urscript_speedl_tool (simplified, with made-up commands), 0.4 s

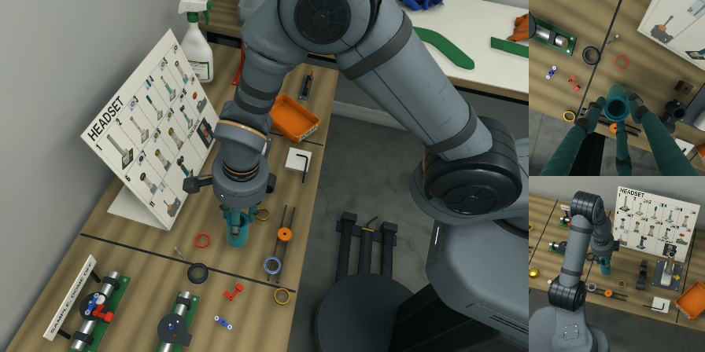R 0 689 375, 0 100 1, -80 -1 60, 47. Base. Camera 792, 7 81 59, 100 -8 0

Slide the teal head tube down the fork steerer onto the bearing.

speedl(in_tool([-0.093, 0.066, -0.184, 0.01, 0.00, 0.01]), a=5)
rq_move(171)
set_base([0.000, 0.000, 0.000])
